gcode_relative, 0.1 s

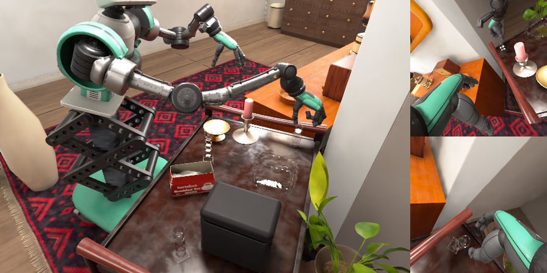R 779 -134 787, 2 -2 -100, 100 -7 2, 50, tips 14 14 125, 23 79 125, 6 79 125, -10 40 66, -22 39 59. L 497 138 886, 0 0 -100, -98 18 0, 96, tips 15 12 123, 21 -106 124, 4 -106 125, -13 -107 122, -28 -104 102. Camera 452 -965 1333, -4 80 -60, 100 4 0

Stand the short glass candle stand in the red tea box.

T1 G91 G1 X-2.0 Y3.1 Z1.3 A0.0 B0.0 C-0.5 S50.3
T2 G91 G1 X0.0 Y-0.1 Z0.0
